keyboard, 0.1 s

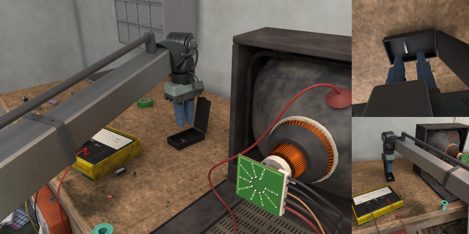R 10 407 825, 2 100 2, 80 -3 60, 22. Camera 479, -2 43 90, 100 4 0

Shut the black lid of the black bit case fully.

> d7 r19 w5 i1 l1
